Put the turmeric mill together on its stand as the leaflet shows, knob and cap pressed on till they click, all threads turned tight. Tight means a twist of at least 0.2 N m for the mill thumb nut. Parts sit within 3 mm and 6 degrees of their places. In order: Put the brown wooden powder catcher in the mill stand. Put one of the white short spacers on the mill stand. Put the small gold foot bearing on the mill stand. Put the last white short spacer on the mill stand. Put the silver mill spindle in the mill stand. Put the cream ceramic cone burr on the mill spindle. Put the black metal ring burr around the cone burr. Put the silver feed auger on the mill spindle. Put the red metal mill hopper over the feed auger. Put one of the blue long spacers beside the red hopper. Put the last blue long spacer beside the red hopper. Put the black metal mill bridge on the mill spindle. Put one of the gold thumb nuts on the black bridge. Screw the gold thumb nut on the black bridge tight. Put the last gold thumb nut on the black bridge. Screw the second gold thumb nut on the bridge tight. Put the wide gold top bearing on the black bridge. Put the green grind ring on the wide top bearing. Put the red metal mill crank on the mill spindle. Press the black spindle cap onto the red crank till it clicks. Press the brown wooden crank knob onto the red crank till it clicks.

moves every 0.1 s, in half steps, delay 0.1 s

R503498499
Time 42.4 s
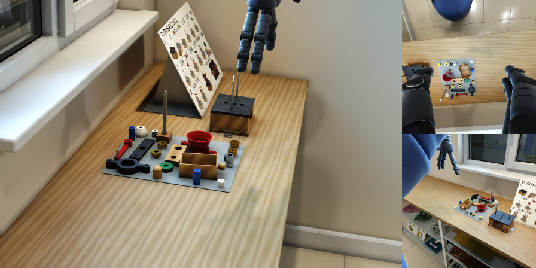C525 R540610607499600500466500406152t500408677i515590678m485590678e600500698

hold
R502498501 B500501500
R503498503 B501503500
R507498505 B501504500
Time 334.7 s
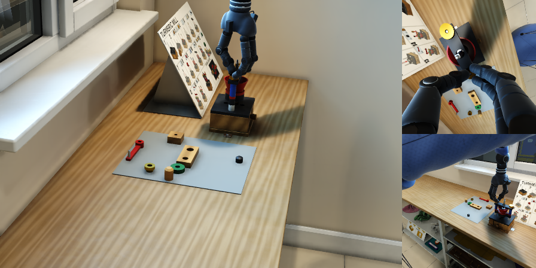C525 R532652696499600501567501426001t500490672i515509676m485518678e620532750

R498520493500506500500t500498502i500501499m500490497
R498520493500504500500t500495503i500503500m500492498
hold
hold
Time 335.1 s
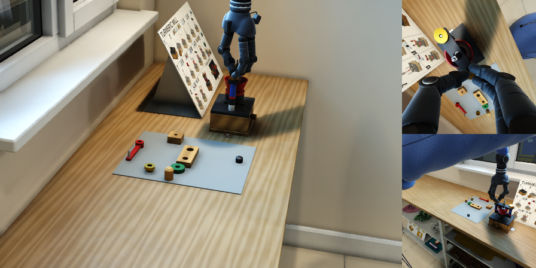C525 R532652696499600501564501423002t500490671i515509676m485518678e620532749

R498512493t500497502m500495499
R498504493t500499501i500501500m500499500
R496500492t500499500m500501500
R496496492t500497500i500503500m500502500
R496494492t500496500i500504500m500503500
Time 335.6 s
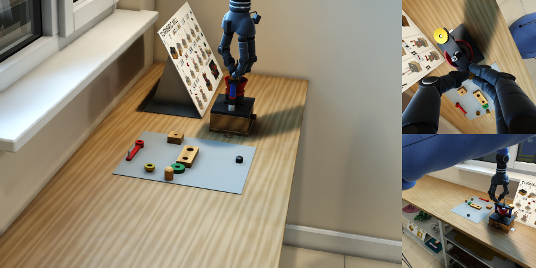C525 R532652696500600501564501423002t500490671i515509676m485520678e620532749

Rt500493501i500509500m500505500
Rt500492503i500515502m500505500
Rt500491504i500518502m500505500
Rt500492504i500519504m500501500
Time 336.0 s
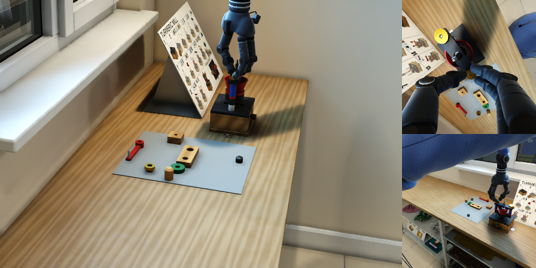C525 R532651696500600500564501423017t500482673i515517676m485525678e619532749

Ri500505501
Rt500497501i500499500
Ri500496500m500499500
R504498499i500497500
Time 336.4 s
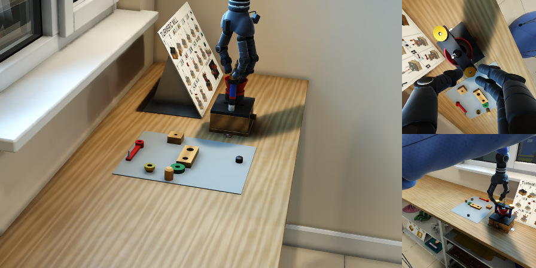C525 R531651695499600500564500423028t500475676i515527678m485525678e620532749

R504500499t500499500
hold
hold
hold
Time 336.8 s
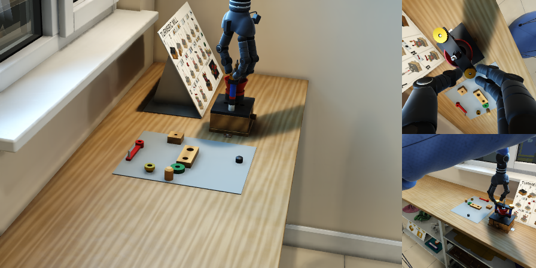C525 R532652696499600500563500423028t500474676i515525678m485525678e620532750

R501498496500460500500
R501498496500420500500e496486492
R499498496500404500500
R499498496500402500500e496478488
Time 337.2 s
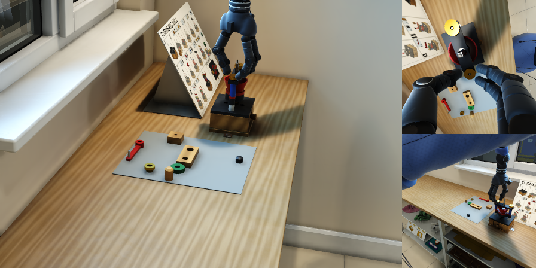C525 R532652696500600500592500460028t500474676i515525678m485525678e620529748

R501500496500404500500
R501498496500404500500
R501498496499412502500
R503498497500448500500e499492496
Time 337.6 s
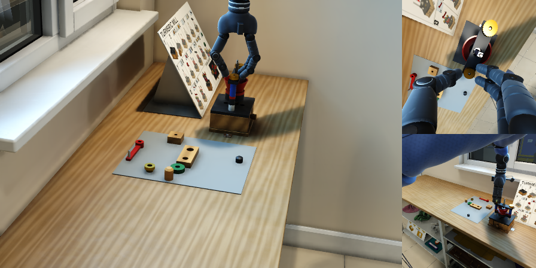C525 R532652695500600500596500529028t500474676i515525678m485525678e619525746

R501498496500482500500
hold
Rt500504500i500495500m500495500
hold
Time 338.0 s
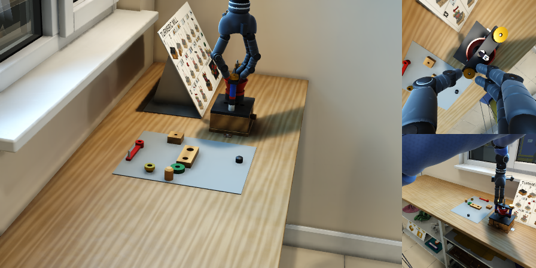C525 R532652695500600500593500536027t500475676i515524678m485524678e619524746

Rm500495500
Rt500504500i500495500m500495500
Rt500499500i500495500m500495500
Rm500495500
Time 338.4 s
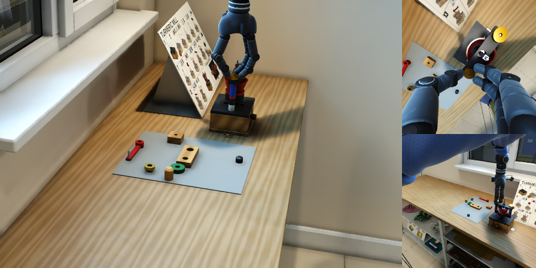C525 R531652695500600500593500536018t500478677i515518678m485519678e619524746

Ri500495500m500500499
Ri500495500
Ri500499500m500498500
Rt500509497i500494497m500491498
Rt500516494i500488494m500485495
Rt500522491i500483492m500482492
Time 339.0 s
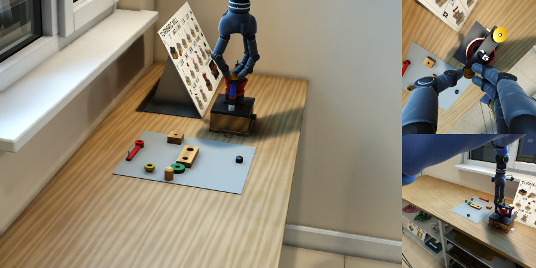C525 R532652695500600500593500536015t500478676i515514678m485516678e619524746

Rt500518492i500486494m500484493
R501504498t500513495i500490496m500487495
R501512498m500489496
R501516498i500490496m500488496
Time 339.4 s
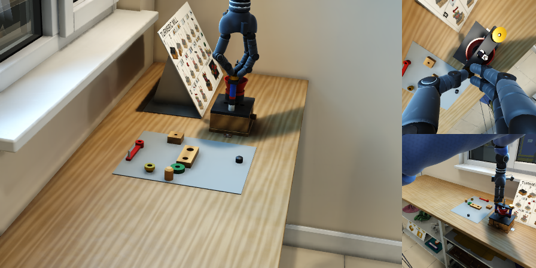C525 R532652695499600500593501536002t500487672i515511676m485513677e619524746

R501520498500510500500t500508497
R501520498500544500500i500489496m500487495
R500520500501578498500t500509497m500486495e496530511
R501522498501596498500t500510496i500488495m500485494e494532511
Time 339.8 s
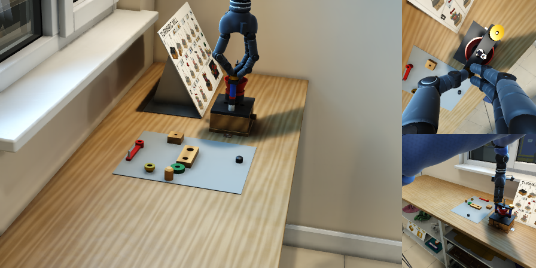C525 R532652695499600500599501516002t500488672i515511676m485515677e619527747

R503522497501600498500e497536514
R503520497501600498500t500506498i500492496m500484494e497538514
R503520497499600497500t500503500i500497498m500486496e496538511
R501520496499588497500t500500502i500501500m500488497e495534509
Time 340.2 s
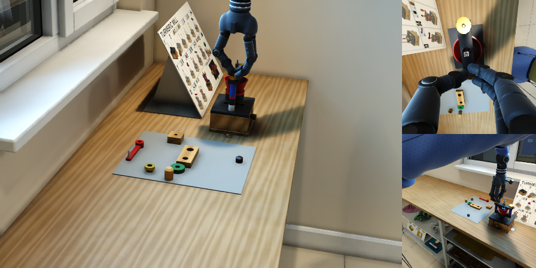C525 R532652696499600500585501447000t500489671i515504674m485518678e620531749

R500520494500552500500t500496503i500505501m500489497
R500520494500520500500t500492505i500509503m500491498
hold
hold
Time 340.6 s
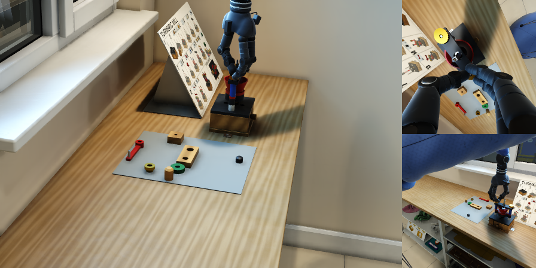C525 R532652696499600500564501423000t500490670i515502673m485521679e620533750

R500510494t500491505i500510504m500491498
R500504494t500489506i500514504m500495499
R500498494t500486506i500518504m500500499
R498496493t500485506i500518504m500503499
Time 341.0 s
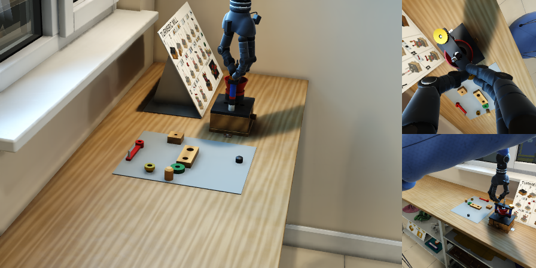C525 R532652696499600500564501423009t500482674i515506674m485521679e620533750

R498494493t500491502i500521504m500504499
Ri500520504
Rt500499500i500513502
Ri500503501
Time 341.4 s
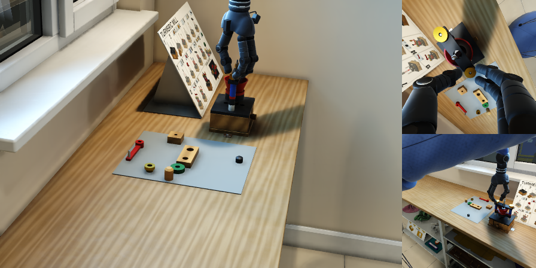C525 R531651695499600500564500423030t500474676i515527678m485525678e620532750

Ri500498500m500499500
Ri500497500m500499500
R503496499
R501486498
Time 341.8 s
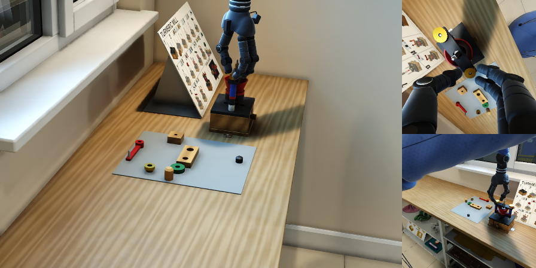C525 R532651696499600500563500423029t500474676i515525678m485524678e621532750

R498474493t500498500i500502500m500503500
R485474476500498500500
R469482455501496498500t500498500
R452504437503494499500e434498452
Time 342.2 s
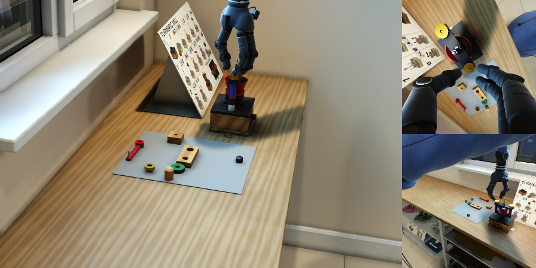C525 R528647691500600499565500424032t500472676i515527678m485527678e617530747

R442526423502492501500e423510446
R440536418500492500500e420522443
R441536420500492500500e423526442
R443534421499492502500e426526438
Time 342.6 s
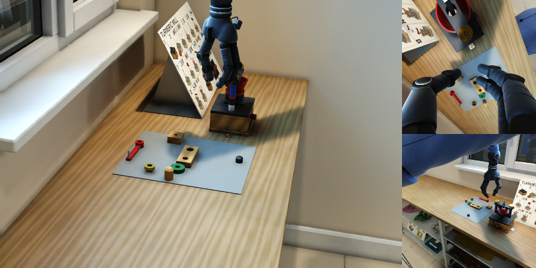C525 R515654675501600500569500428033t500472676i515527678m485527678e600533733

R441534418499492502500
R441534418499492502500
R441536420501492503500
R441534420501492503500
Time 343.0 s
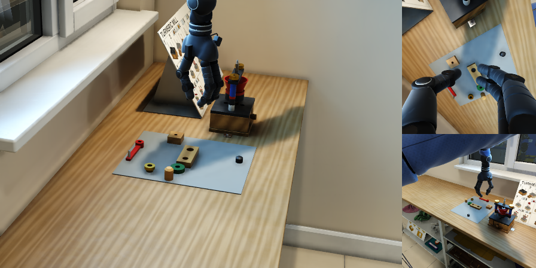C525 R502662658501600500573500432033t500472676i515527678m485527678e584539718

R440534418499492502500e438530422
R439534420499492502500
R439534420501492503500
R441534420501492503500
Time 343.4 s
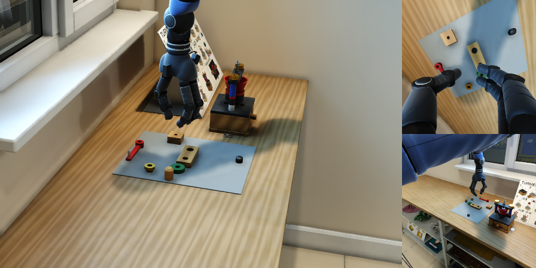C525 R489670641501600500577500436033t500472676i515527678m485527678e571545700

R443536421499492502500
R448538429499492502500
R457542441501492503500e466538427
R474536466e480530455
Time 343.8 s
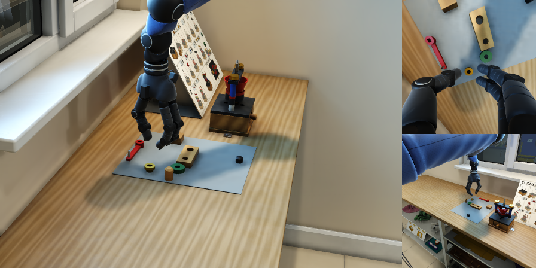C525 R477679626501600500581499441033t500472676i515527678m485527678e562553682

R492528487e489528482
R501514498e497516497
hold
hold
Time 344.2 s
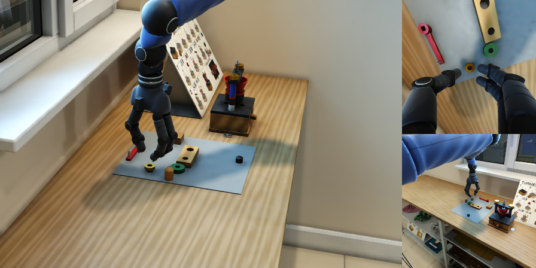C525 R476683624500600500581500442033t500472676i515527678m485527678e561555680

R501498498
hold
hold
hold
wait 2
